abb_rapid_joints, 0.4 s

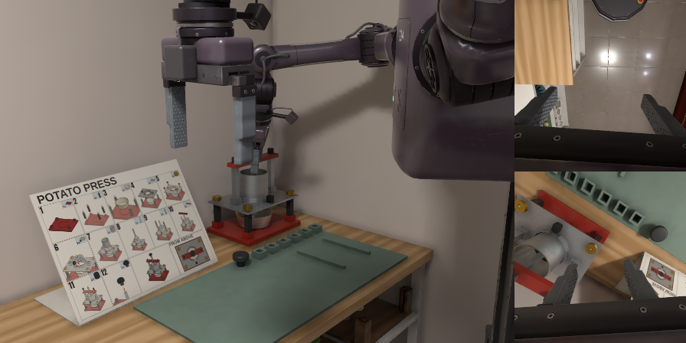R joints 73 81 -78 93 -82 -16 100, 442 -521 258, 9 -21 -97, 0 98 -21, 60. L joints 167 51 -144 123 -81 41 -165, 377 278 482, 0 0 -100, -78 62 0, 110. Torso joints 928. Base. Camera 232 876 615, 14 -96 -26, -99 -14 -1
T_ROB_R: MoveAbsJ [72.9,81.3,-78.3,92.8,-81.7,-15.6,100.2], vmax, fine, tool0;
T_ROB_R: g_MoveTo 60.1;
T_ROB_L: MoveAbsJ [166.6,51.1,-143.5,123.1,-81.3,40.8,-164.8], vmax, fine, tool0;
T_ROB_L: g_MoveTo 110.0;
Set_torso [928.2];
Set_base [0.0,0.0,0.0];

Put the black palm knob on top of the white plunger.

T_ROB_R: MoveAbsJ [75.6,73.5,-86.5,96.6,-82.2,-18.0,85.0], vmax, fine, tool0;
Set_base [0.1,0.1,0.0];
